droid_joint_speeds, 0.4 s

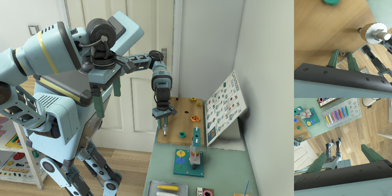R joints 22 141 38 100 149 -103 37, 327 -281 509, 0 0 -100, 0 -100 0, 110. L joints 102 60 -100 129 -107 79 27, 362 252 34, 0 0 -100, -70 -71 0, 28. Torso joints 438. Base. Camera 633 -846 904, -27 81 -52, 95 30 -2

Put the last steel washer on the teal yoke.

[0.00, 0.00, 0.00, 0.00, 0.00, 0.00, 0.00, 0.00, 0.00, 0.01, 0.00, 0.01, -0.01, 0.00, 0.00, 0.90, 0.000, 0.000, 0.000, 0.000]
